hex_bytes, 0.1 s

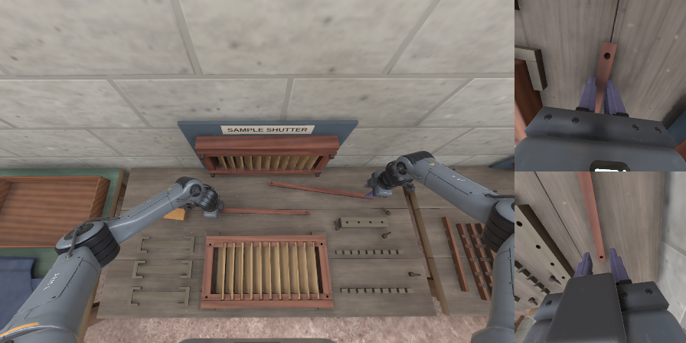R 480 866 247, 0 100 0, 14 0 99, 34. L -181 926 177, 0 100 1, 2 -1 100, 19. Base. Head 0 69. Camera 942, 0 93 36, 100 0 0

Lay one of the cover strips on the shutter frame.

800800800800800800A3B8037F4775800800800FFF800800800800800
